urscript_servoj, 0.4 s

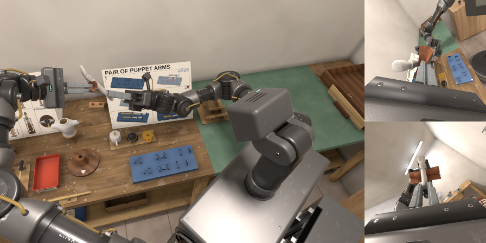R joints 67 29 -84 109 32 -2 -74, 574 23 452, 38 77 51, 82 -3 -58, 14. L joints 110 26 -97 62 -42 74 12, 603 74 493, -31 -87 -39, -49 50 -72, 2. Torso joints 744. Base. Camera 49 292 1047, 38 -47 -80, -73 -68 5
servoj([1.1627, 0.5096, -1.4654, 1.8972, 0.5634, -0.0274, -1.2910]) # right
rq_move(223) # right
servoj([1.9227, 0.4492, -1.6957, 1.0885, -0.7349, 1.2912, 0.2066]) # left
rq_move(249) # left
set_torso([0.744])
set_base([0.000, 0.000, 0.0000])

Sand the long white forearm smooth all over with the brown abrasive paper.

servoj([1.1683, 0.5125, -1.4672, 1.9041, 0.5558, -0.0343, -1.2920]) # right
rq_move(255) # right
servoj([1.9259, 0.4695, -1.6675, 1.1278, -0.7503, 1.2675, 0.2163]) # left
rq_move(243) # left
set_base([0.000, 0.000, -0.0005])
